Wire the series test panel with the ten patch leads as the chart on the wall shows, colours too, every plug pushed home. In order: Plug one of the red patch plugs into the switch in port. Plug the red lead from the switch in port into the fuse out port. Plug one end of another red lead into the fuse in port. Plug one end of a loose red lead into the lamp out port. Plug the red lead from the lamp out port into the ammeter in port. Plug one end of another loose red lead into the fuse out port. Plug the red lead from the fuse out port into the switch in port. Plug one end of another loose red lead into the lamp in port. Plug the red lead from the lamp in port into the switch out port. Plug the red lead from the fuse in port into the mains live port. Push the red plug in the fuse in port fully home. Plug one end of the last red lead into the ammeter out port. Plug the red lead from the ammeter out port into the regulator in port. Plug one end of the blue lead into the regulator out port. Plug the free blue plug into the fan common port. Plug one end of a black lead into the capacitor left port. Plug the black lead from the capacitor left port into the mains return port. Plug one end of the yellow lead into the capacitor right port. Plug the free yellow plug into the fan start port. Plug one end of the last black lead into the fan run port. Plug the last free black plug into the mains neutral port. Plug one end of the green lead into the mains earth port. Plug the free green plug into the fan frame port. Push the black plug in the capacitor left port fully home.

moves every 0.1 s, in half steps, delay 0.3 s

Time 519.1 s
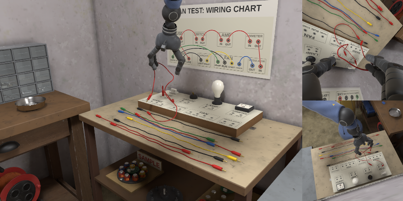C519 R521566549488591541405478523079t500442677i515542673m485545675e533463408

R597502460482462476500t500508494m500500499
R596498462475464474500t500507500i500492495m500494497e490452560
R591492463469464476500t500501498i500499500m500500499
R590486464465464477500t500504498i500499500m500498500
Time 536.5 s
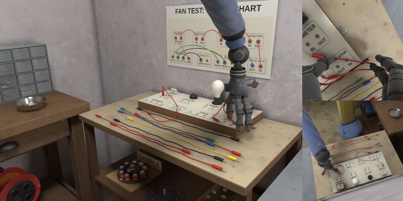C519 R584612497501600495510495401113t500434677i515575678m485564681e529469423

hold
hold
hold
hold
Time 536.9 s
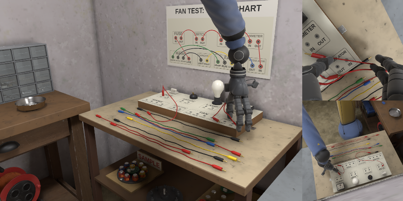C519 R584612497501600495510495401115t500433676i515575678m485565681e529469423

hold
hold
hold
hold
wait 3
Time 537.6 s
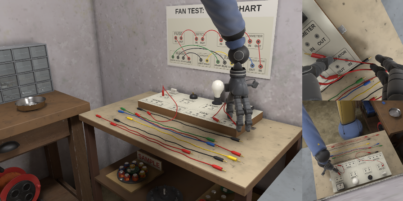C519 R584612497501600495510495401115t500432676i515575678m485565681e529469423

hold
hold
hold
hold
hold
Rt500469492
hold
hold
hold
hold
hold
hold
Rt500470493
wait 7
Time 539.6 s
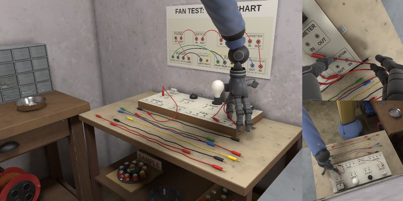C519 R584612497501600495510495401117t500432676i515575678m485568680e529469423

hold
R497508490t500472493i500499499m500552477
Rt500469493i500502500m500554476
R497508487t500468492i500503500m500555475
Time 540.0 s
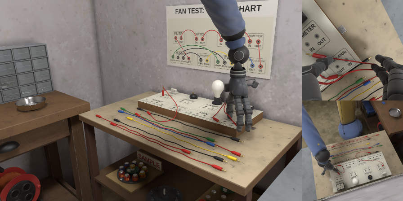C519 R584612497501600495510495401117t500432676i515575678m485568680e529469423

Rt500470493i500502500m500553476
R497508487t500468492i500503500m500557474
R497508487t500470493i500500499m500554476
R497508487t500468493i500504500m500558474
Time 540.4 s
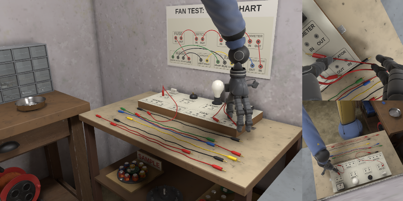C519 R584612497501600495510495401119t500432676i515578678m485568680e529469422

R496508485t500469493
hold
Rt500468492m500557473
hold
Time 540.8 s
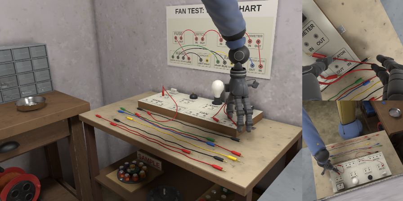C519 R584611496501600495510495401121t500432677i515581678m485569681e529468422

hold
hold
hold
hold
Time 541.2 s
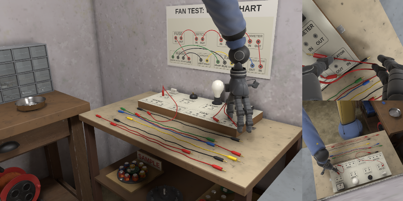C519 R584611496501600495510495401121t500433677i515582678m485570681e529468421

Rt500466491
hold
hold
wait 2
Rt500465491
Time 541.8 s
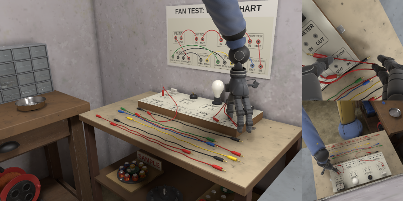C519 R584611496501600495510495401121t500433677i515582678m485570681e529468421

hold
hold
hold
Rt500467491
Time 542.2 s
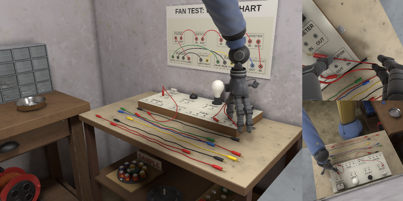C519 R584611496501600495510495401121t500433677i515582678m485570681e529468421

Rt500466491
hold
hold
hold
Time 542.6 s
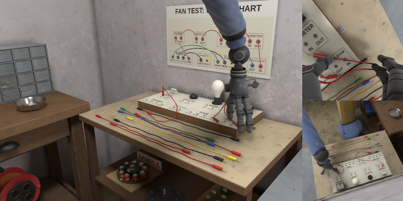C519 R584611496501600495510495401121t500433677i515582678m485570681e529468421

hold
hold
hold
Rt500465490
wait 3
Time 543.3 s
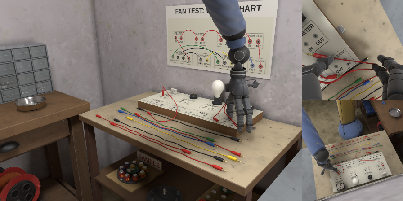C519 R584611496501600495510495401121t500433677i515582678m485570681e529468421

hold
hold
hold
hold
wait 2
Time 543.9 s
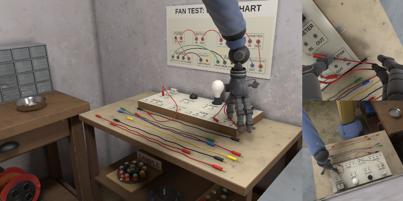C519 R584611496501600495510495401121t500433677i515582678m485570681e529468421

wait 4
R498508494t500466491i500496500m500552475
R497508497t500480496m500528489
R496504501t500489499i500495500m500510496
R495500504t500495499i500495500m500504497
R495496507t500495500i500495500m500502498
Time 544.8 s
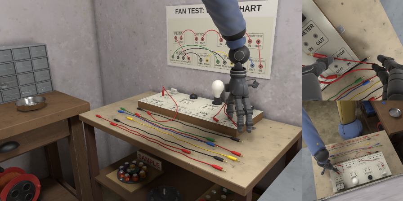C519 R584611496501600495510495401118t500433677i515579678m485570680e529469422

R495490509t500497500i500492500m500500499
R495482509t500498500i500495500m500499499
R495476509t500500499i500492500m500497499
R495474507t500502499i500495500m500497499
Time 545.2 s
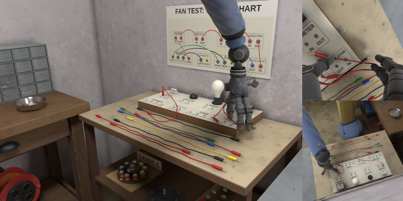C519 R584611497501600493510493401113t500434677i515574678m485566679e529469424

R495478504i500495500m500495500
R495482504t500502500i500495500
R495486504t500502500i500495500
Rt500503500
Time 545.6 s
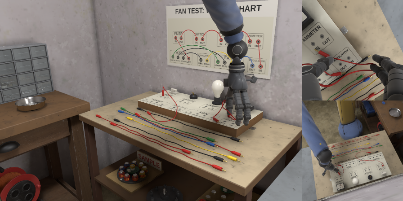C519 R584606499501600491510491401107t500434676i515566678m485563678e528466426

Rt500504500i500496500m500495500
Rt500515501i500488501m500486500
Rt500524499i500481500m500479499
Rt500518499i500485499m500485499
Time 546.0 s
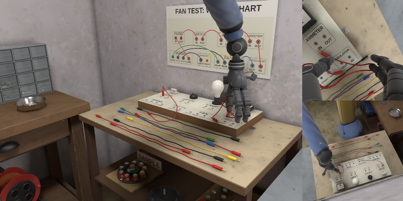C519 R584605500501600491510491401101t500437676i515561678m485560678e528465427

Rt500507499i500492499
Rt500504499i500493498m500493495
Rt500501500i500496499m500496495
Rt500499500i500498499m500499496
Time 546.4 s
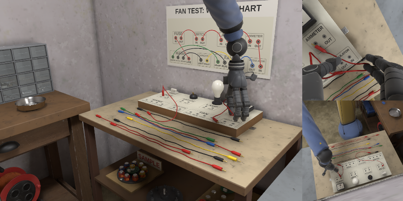C519 R584605500501600491510491401063t500457676i515545678m485542677e528465427

Ri500501499m500502498
Rt500497501i500502499m500503499
Rt500497501i500502499
Rm500502499
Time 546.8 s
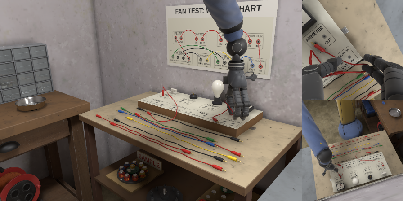C519 R584605500501600491510491401060t500457676i515541676m485538672e528465427

Rt500498500
Ri500501500
hold
Rt500499500m500501500
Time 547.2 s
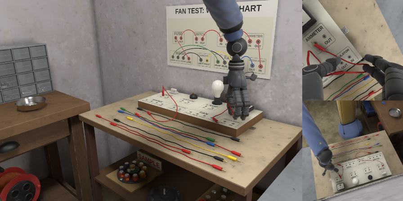C519 R584605500501600491510491401064t500455677i515543675m485540672e528465427

hold
hold
hold
hold
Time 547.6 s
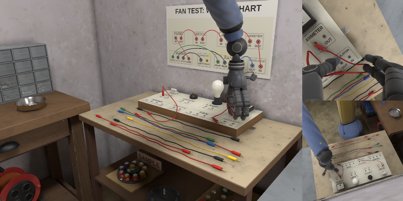C519 R584605500501600491510491401065t500454676i515543675m485540671e528465427

Rm500501500
Rt500499500
hold
hold
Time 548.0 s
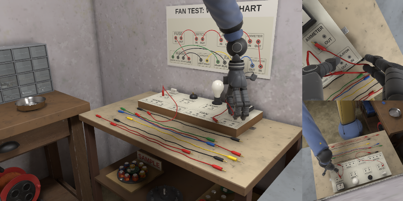C519 R584605500501600491510491401065t500454676i515543675m485540671e528465427

hold
hold
hold
hold
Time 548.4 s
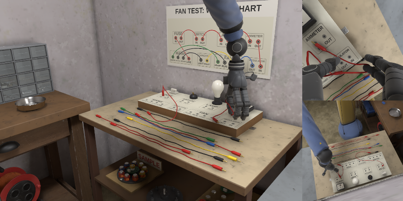C519 R584605500501600491510491401066t500453676i515543675m485541671e528465427

hold
hold
hold
hold
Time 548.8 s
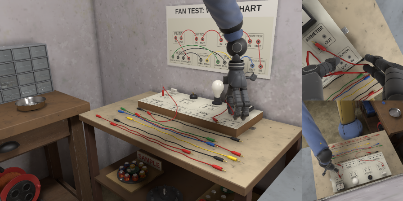C519 R584605500501600491510491401066t500453676i515543675m485541671e528465427

hold
hold
R501498510i500501500
R504500523t500499500i500502501m500503503
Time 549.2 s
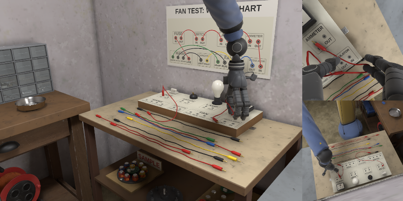C519 R584605500501600491510491401066t500453676i515543675m485541671e528465427

R507502536i500503502m500505506
R510502543i500503502m500505506
R511504551i500502502m500504505
R513504549t500499500e448562593
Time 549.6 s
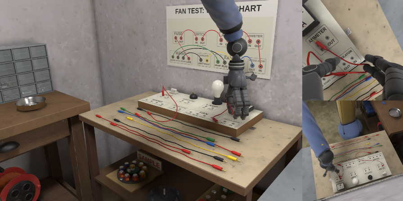C519 R585606505501600491510491401069t500453676i515545676m485543674e525468433

R509502542m500500501e447564589
R506504532
R501498517
hold
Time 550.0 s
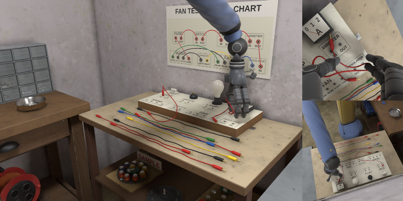C519 R588607515500600491510491401072t500453676i515547678m485547679e519474446

hold
hold
R490498501500492500500t500504494i500496494m500496493
R485498504500484500500t500505492i500495493m500495492
